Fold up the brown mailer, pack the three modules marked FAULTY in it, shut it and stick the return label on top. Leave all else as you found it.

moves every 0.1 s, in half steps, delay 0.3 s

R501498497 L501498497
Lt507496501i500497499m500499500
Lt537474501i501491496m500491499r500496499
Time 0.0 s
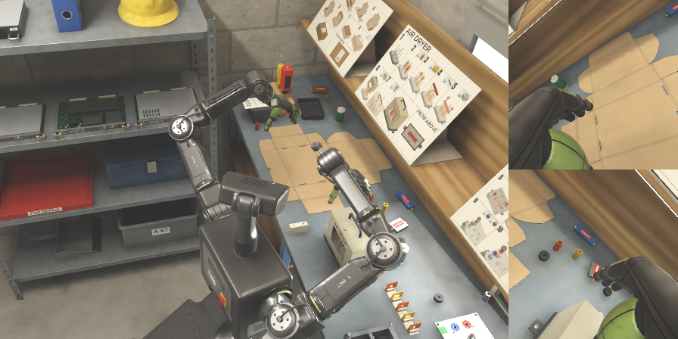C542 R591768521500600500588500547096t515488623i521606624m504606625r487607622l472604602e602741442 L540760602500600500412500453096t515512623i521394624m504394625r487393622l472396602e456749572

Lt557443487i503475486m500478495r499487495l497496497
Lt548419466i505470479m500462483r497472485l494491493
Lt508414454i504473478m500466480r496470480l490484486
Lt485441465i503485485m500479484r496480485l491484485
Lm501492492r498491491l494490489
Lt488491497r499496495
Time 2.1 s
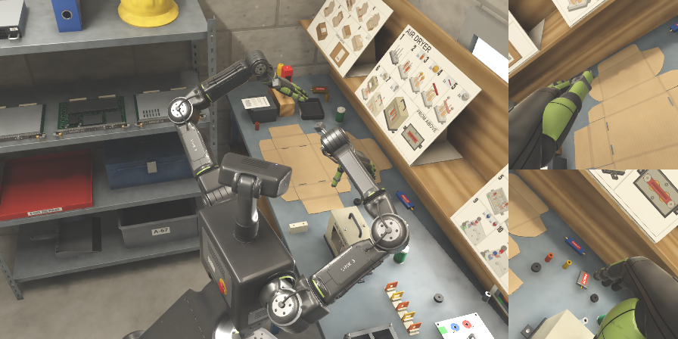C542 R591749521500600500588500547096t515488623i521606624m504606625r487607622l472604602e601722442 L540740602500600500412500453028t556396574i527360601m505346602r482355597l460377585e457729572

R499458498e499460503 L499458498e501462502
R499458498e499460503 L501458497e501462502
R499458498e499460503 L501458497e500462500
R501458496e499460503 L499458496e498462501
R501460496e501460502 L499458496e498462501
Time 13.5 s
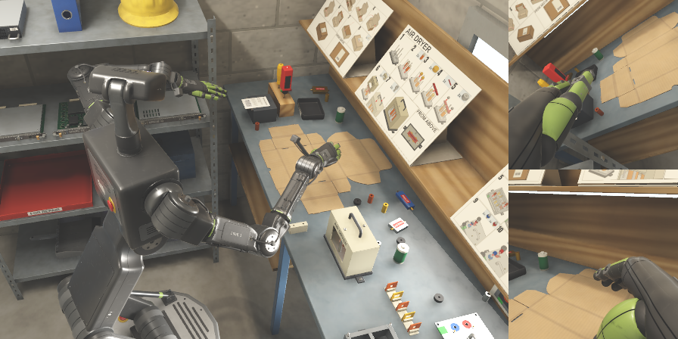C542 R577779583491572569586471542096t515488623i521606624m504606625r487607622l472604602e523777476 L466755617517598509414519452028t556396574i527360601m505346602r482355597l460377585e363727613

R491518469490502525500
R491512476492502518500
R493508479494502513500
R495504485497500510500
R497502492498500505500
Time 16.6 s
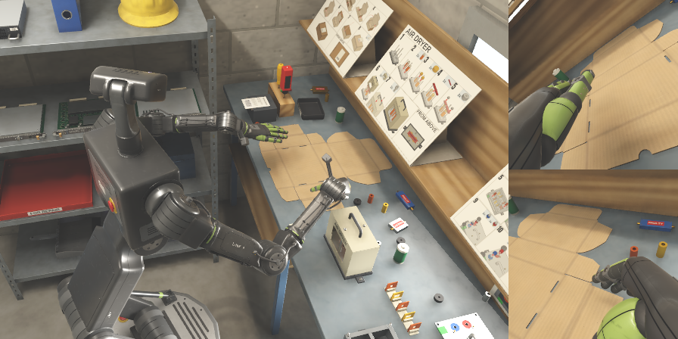C542 R582790552463573557590514541094t515492624i521601626m504602625r488603622l472601604e528776461 L530797609525596512414528457028t556396574i527360601m505346602r482355597l460377585e422772608

L579554491
L547532494501500496500
hold
hold
hold
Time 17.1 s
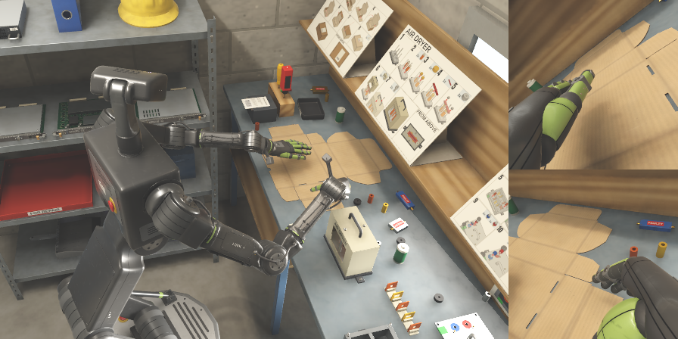C542 R582789552463573557590513541094t515492624i521601626m504602625r488603622l472601604e528776461 L554813606528595514414531460028t556396574i527360601m505346602r482355597l460377585e443775594

L497498503
hold
R498498501
R496498501
R496498501
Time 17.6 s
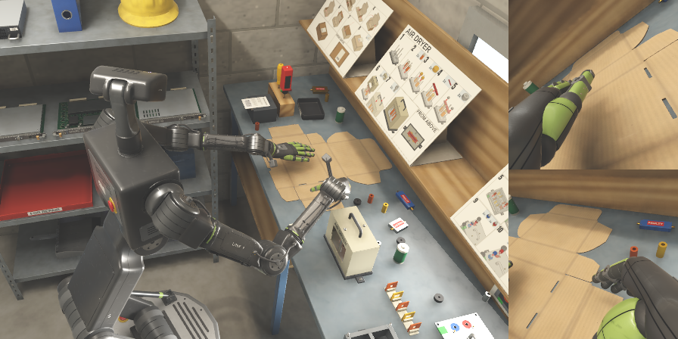C542 R582789552463573557590513541094t515492624i521601626m504602625r488603622l472601604e528776461 L556814606529595514414532460028t556396574i527360601m505346602r482355597l460377585e444775593

hold
hold
hold
L496532508
L493566515
L493566511i500497496
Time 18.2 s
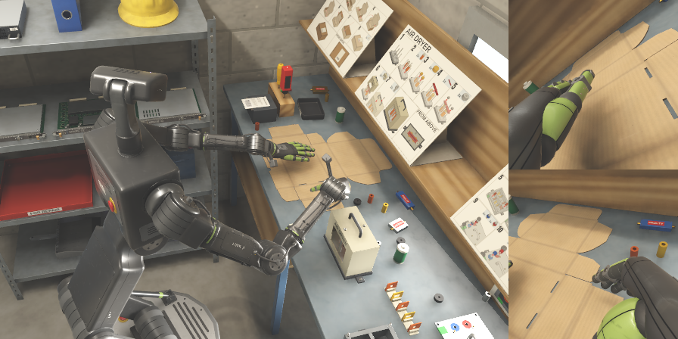C542 R582790553463573557590513541094t515492624i521601626m504602625r488603622l472601604e528776461 L556814607529595514414532460028t556396574i527360601m505346602r482355597l460377585e444775593

L495550504
L496538501
L493532498
L484526491i501499498r500501501
L476520481m500503503r500501502
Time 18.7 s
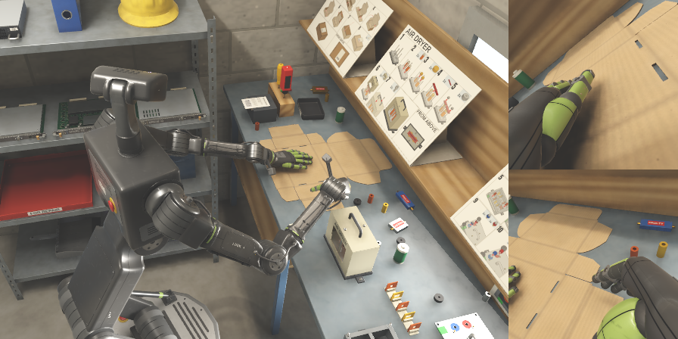C542 R582790553463573557590514541094t515492624i521601626m504602625r488603622l472601604e528776461 L556828609529595514414532460028t556396574i526359600m505346602r482355597l460377585e445778589

L464516470i501503503m500504505r500501502e472516506
L452514462i502504504m500504505r500502503e462520507
L445514460i502504503r500503504l500500501e455522505
L440514464498498507500i502504503m500506507r501503504e455522505
L439514471i502505503
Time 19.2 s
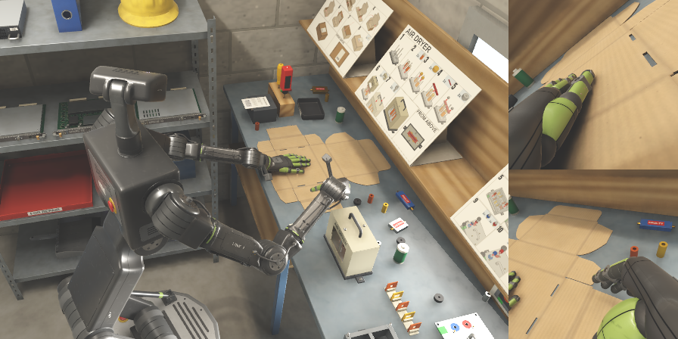C542 R582790553463573557590514541094t515492624i521601626m504602625r488603622l472601604e528775461 L553830606532593515415535460032t556396574i526354594m504343598r482352594l460377584e441782588

L436514476i502502500m500507508
L431514480
L430514483i501502500m500508509
L430514483i500502501
L430512483i500502502m499509510r499504504l500501501
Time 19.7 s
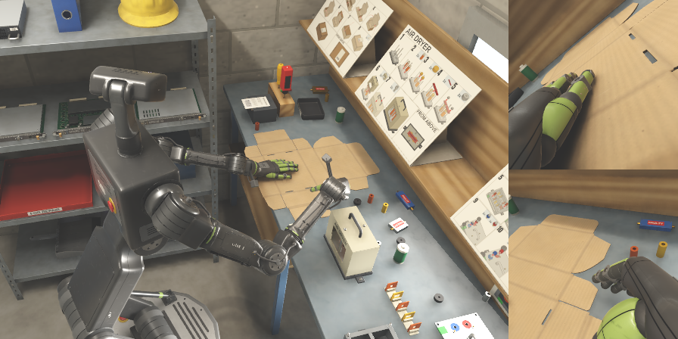C542 R582790552463573557590513541094t515492624i521601626m504602625r488603622l472601604e528776461 L539830597532593516416536460031t556396574i528355594m505344599r483353595l460377585e427788590

L430512483i499502503m499510511
L435514485i499502504r499504504l500499499e451498511
L456514490m499511511r500506506l500499499
Lm499511512l500500499
Li499503504m499511512r500506506l500501501
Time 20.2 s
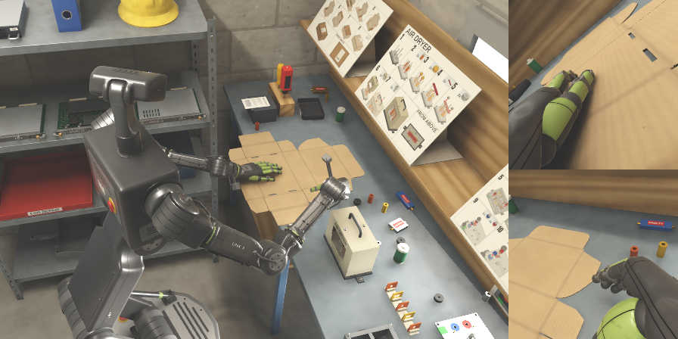C542 R582790552463573557590513541094t515492624i521601626m504602625r488603622l472601604e528775461 L522830592532593516415536460031t556396574i528356593m505344599r482353595l460377586e411791591

Lm499511512r500506506
L493514498496498506500i498503504r500506506
L497514499499494496500i498504505r500506506
L501512497504490488500i499503504r500506506
L504512499506492481500i499503504r501506506
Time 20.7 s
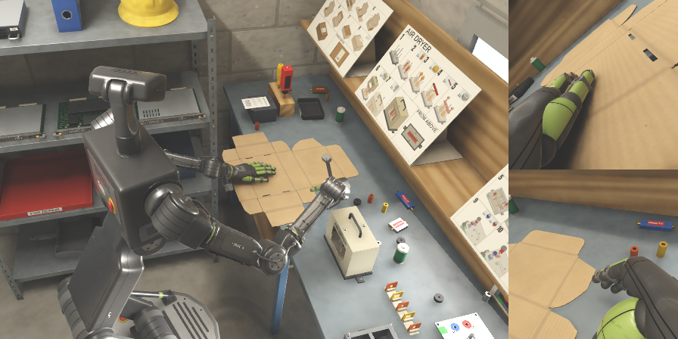C542 R582790553463573557590513541094t515492624i521601626m504602625r488603622l472601604e528775461 L518830591533593516416537461030t556396574i527356595m504345601r482355597l460377585e407791592

L505512502505496477500m500509508
L505512502505496477500i500498499m500506505
L508512504506498476500i500497497r500501502
L508514504506498475500i501497497m499503502r500500501e496524453
L510514505506498475500i501498497m499504503r500499500
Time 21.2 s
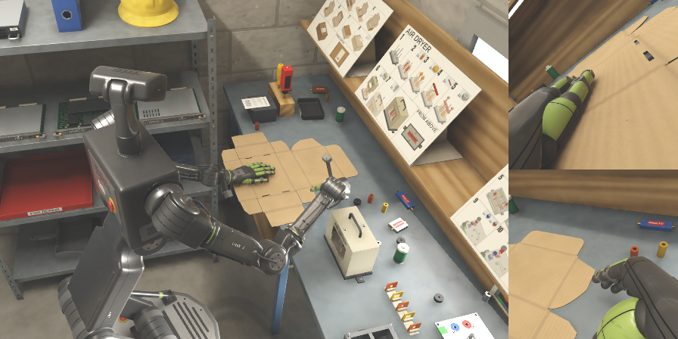C542 R582790553463573557590513541094t515492624i521601626m504602625r488603622l472601604e528775461 L521831592547585523424552460025t556396574i526360601m504352608r483360602l460377585e404796584

L510514505506498476500m499503503r500499499
L510514505506498476500i500498498m499502502r500498499
L513516506506498476500i500499498m499502502r500498498
L515514505505500477500i500498498m499501501
L510510503503500486500i500500499r499499499
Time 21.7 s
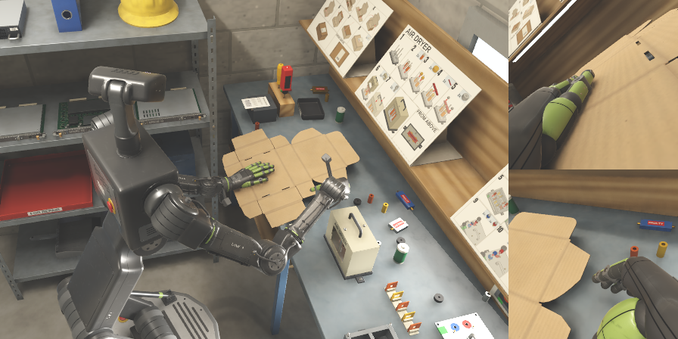C542 R582789552463573557590513541094t515492624i521601626m504602625r488603622l472601604e528776461 L524832593566570528440571464026t556396574i527358599m505352607r483359601l460377585e403802571

L505510502m498502502r499499499
Lm498502502r499499499
L503508501499500503500l500499499
R499502504501500502500 Li500500501
R497518527510502511500 Li500501501l500501500
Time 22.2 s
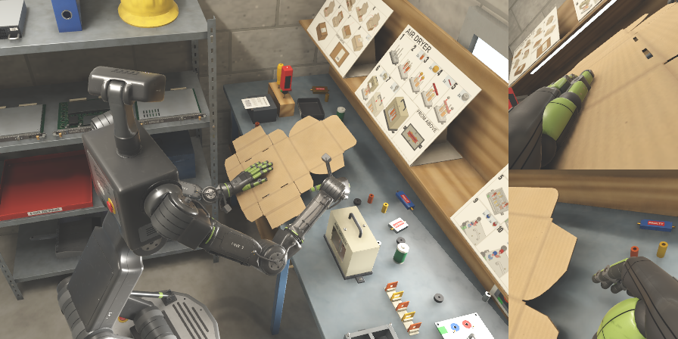C542 R582789553463573557590513541094t515492624i521601626m504602625r488603622l472601604e528775462 L527832593577556531453582467029t555396574i527356596m505348603r482355597l460377585e406802571

R496532553518504521500 Lt501501501i500501501l500501501
R493532564519498523500 Lm499503504
R493518562518492519500 Lt502501501r500500499
R490498548511488513500 L499508503497498510500r500500499
R488480532505488509500 L494508502496498518500m499503503r501501500
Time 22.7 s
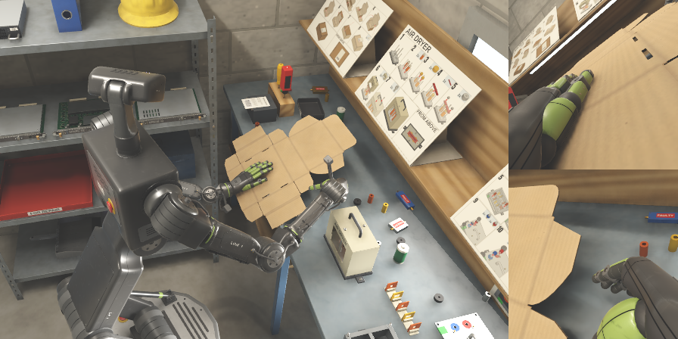C542 R581793558458566562589518541094t515492624i521601626m504602625r488603622l472601604e527776466 L527832593577556531453582467029t555396574i527356596m504347602r482354597l460377585e406802571

R488472513 L492508501494500525500t502501501r500500498e488508472
R486472503 L489508500491500529500t501501501r500501499e490504484
R482472496499498496500 L489506498491500529500t501501501r500500498
R478474491497494491500i501501500 L487506498491502533500t502501500m500503504r500500498
R470478487495490485500 L483508495488502538500t501501500i500501502r500499496
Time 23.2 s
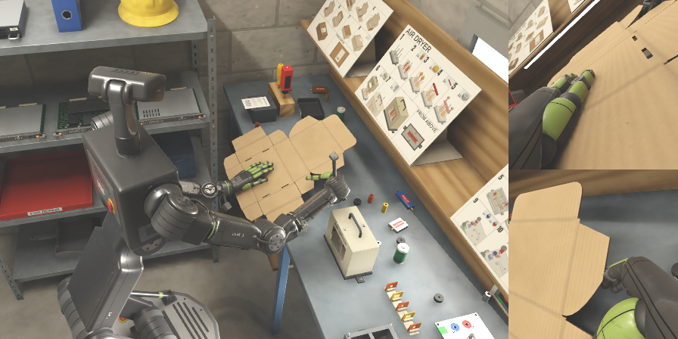C542 R578792570445554564583524550095t515492624i521601626m504602625r488603622l472601604e527772477 L525832593570565530445576465030t556396574i527356596m504347602r482355597l460377585e404804567

R462482484494484479500 L481508494487500541500t500501500
R454486478491482474500i501499500 L482508496488502538500i500503504m500506507r500498495
R440482475490482472500i501498500 L486510497491502529500t500501501i500502503r501502500l500500499
R427478473490482472500 Lt500500501m500507508r501504505
R418480472492484471500e493518451 Li500503503m500507508r500504507l500501501
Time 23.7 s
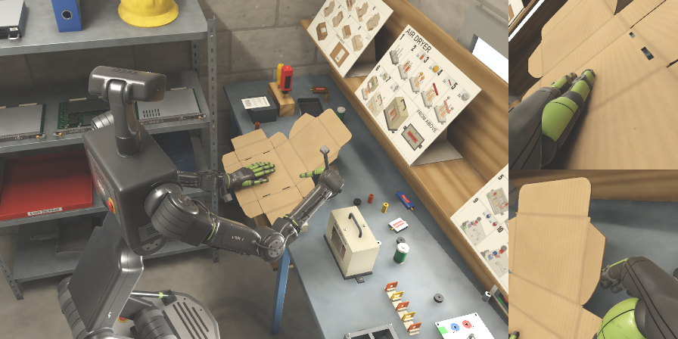C542 R571786567447562558581517556096t515492624i521603625m504602625r488603622l472601604e527774472 L521832592550583525427556459033t556397574i527354594m504344599r482353594l460377585e403800577

R415488471496484472500i501501499 Lt499500501i500503504m501508508r500500503
R414502469500484470500i502501499 Li500503503m501507507r500501502
R415514471500486470500i502503498 Lt499501502m501507508r500502502
R416526473501486474500i502505497 Li500504504m501507508r500502503
R422536473501488480500i502506497
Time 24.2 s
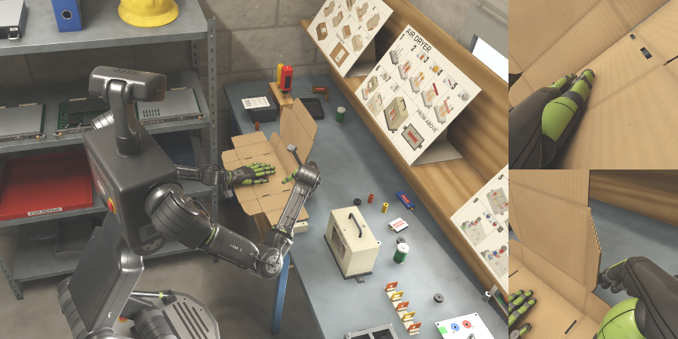C542 R553783559460580545575501566094t515492624i520600626m504602625r488603622l472601604e524780459 L519832591542588522422547459031t556396574i527355595m504345600r482354596l460377585e404797582

R427548475501488485500i503507496 Lt500500501i500503503
R442548481500490489500i503507496 Li501502501r499500500
R467528491 Lm502505505r499500500
R499500503499500498500 Lt499500500i501502500r500501500
R538466516495508498500i502498502 Li501501499r501500500
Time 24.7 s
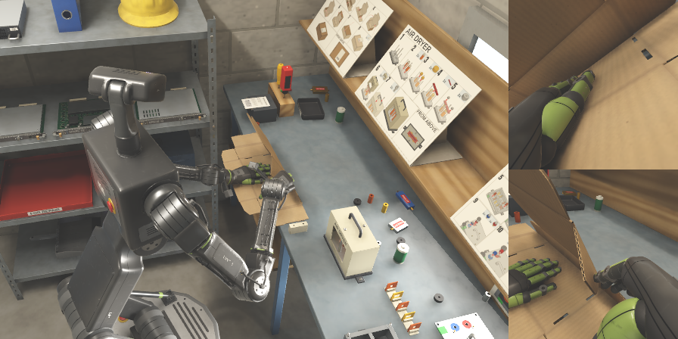C542 R532792550475587542566484573096t515492624i520605624m504602625r488603622l472601604e515789445 L520832591542588521422547459029t556397575i526357598m504347603r482355598l460378585e404797582

R568446524490514495500i502496503 L496516499498500507500t499500500i501500498r501499499
R584448521487520492500i500495503 Li501501499r500501500
R591462512484524491500i499494502 Lt499499500i501499498r500501501
R585478501483528489500i499495502 Li501498497
R574488488483530489500i499496501 Lt500500501i500500501m501505506
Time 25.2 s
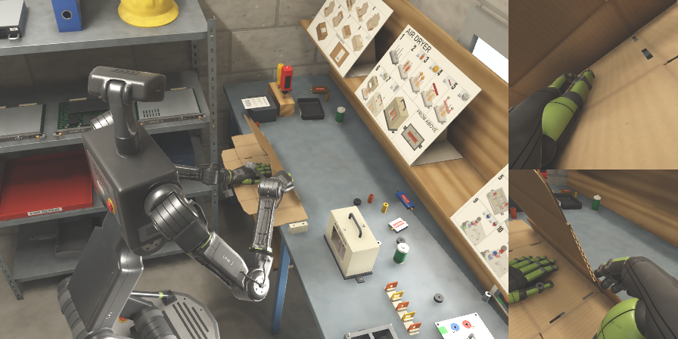C542 R536790552480590540568484571096t515492624i523608623m504602625r488603622l472601604e517787449 L519832591541589521422546458029t555396574i527357596m505347602r483354597l460377585e405797582

R557500475484532491500i499498501 Li499499501
R539508471485528493500 Lt501501501i499500502r500502502l501500500
R519504482492516495500 L494514502t498500501i499501502m502505505
Lt500500501
Lt499500501m502505505
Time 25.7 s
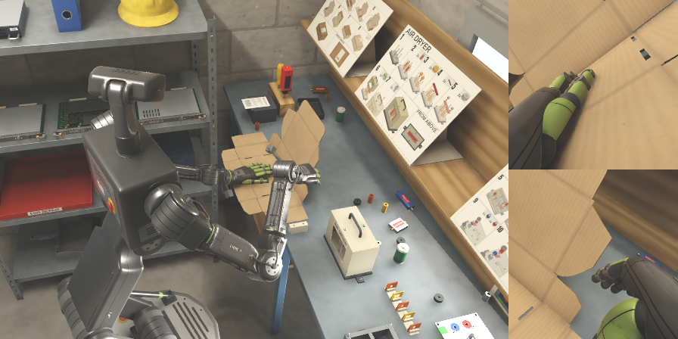C542 R558785550497596528584487553095t515492624i522601626m504602625r488603622l472601604e525780458 L519832591541589521422546458030t556396574i528356595m503346602r482354596l460377585e405797582

hold
R503508509498502501500t500505500i500495500m500495500r500495500l500496502 Lt498500501i500501501
R519536536496510499500i500493500 Lm503505506
R530564555495514498500t500504500i500498499m500495500r500495500 Lt500501501r500502502
R526582554495512498500i500500499m500499500r500496500l501498501 Lt500500501i500501502
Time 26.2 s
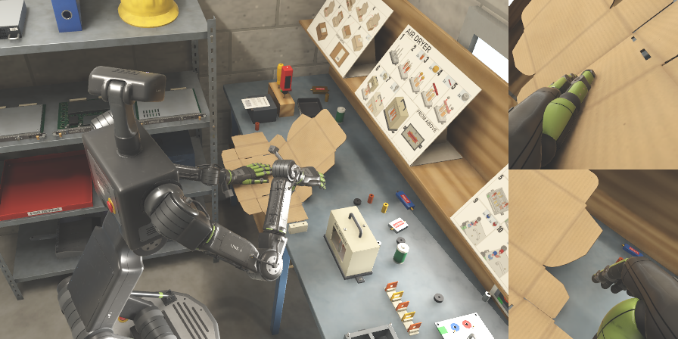C542 R561786548501597524587487547094t515492624i521601626m504602625r488602622l472601604e525779458 L519832591541589521422546458030t556396574i527356596m504347602r482355597l460377585e405797582

R512580538497508497500t500510501i499496501m500497500 Lm502505504
R480556516t500501500i500499500m500499500 Lm502504504r500502503
R449528499t500510501i500494501m500497500 Lt500501501i499500500m502505505
R427500492t500499500i500502500m500499500e481522483 Lt499500501
R414490493t500497499i500500499l500499501e481518490
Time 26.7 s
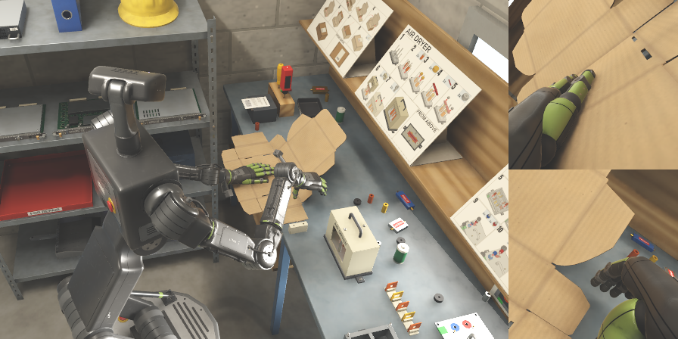C542 R566804559504598520591489539078t515502625i521594626m504595625r488595622l473596606e521782469 L519832591541589521422546458030t556396574i527356597m504347602r482355597l461377585e405797582

R411492507t500494499i501499500 Lr499502502
R420496531i501496500 Lt500500501
R442498557l500501500 Lt501501501i501500500
R471502574i501497500
R503514580
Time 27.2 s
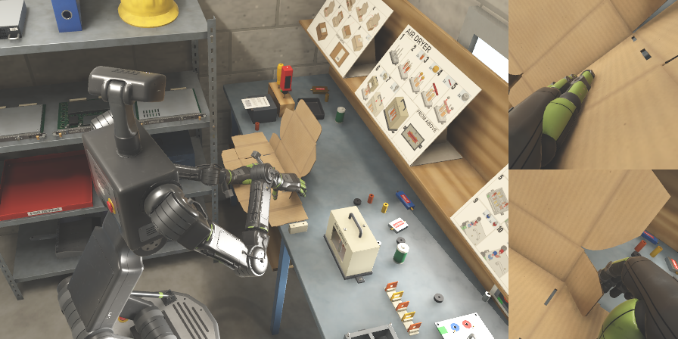C542 R546804559505598521591487539080t515500625i520596625m504594625r488595622l473595607e515788467 L519832591541589521422546458030t556396574i526356596m504347602r482355597l461377585e405797582

R521518569 Li500501501
R518512538i501501501
R503492509500496500500 Lt499500501i500500499
R482454492496488499500e519486500 Li500501500
R469426484489478500500i501501500 L491506499499500504500i500501501r500503503
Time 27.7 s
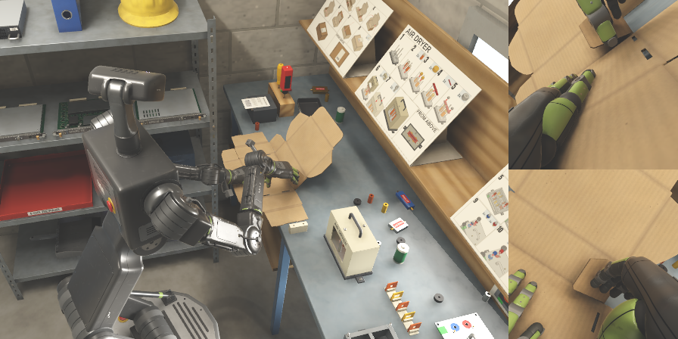C542 R543807578504598520591488539079t515499625i521592625m504594625r488595622l473595607e511785484 L519832591541589521422546458030t557397574i527356596m505347602r482355597l461377585e405797582

R467426486487472500500 L480478503503500501500t500501501
R474442492487470500500i500501500 L463448505504502494500
R482464502489468500500 L444426503505504485500t499500499m500501501r500499500
R487484511493466498500i499500500 L427422503508506482500t499499499m498497496r500498498e416472526
R493496517496464499500 L418424502510508480500m498496496e404464524
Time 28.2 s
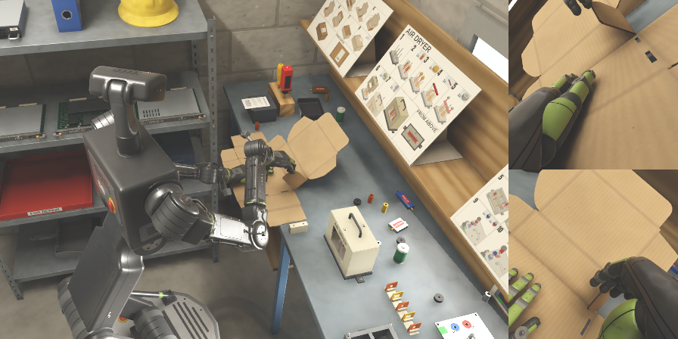C542 R538794576501599513583492555080t515499625i522594626m504594625r488595622l473595607e515781485 L517829592541588522422547459028t556397575i527357597m506351606r482357600l461377585e403797583

R499502520494464500500 L417428500510508480500m499497497e400462512
R499506520496464499500 L417432500510508480500r500501500e400458504
R497504520496464499500 L423436500510506480500r500497496e408456497
R498504518496464499500 L449456499508504487500
R499504520497464499500 L474478499504502492500
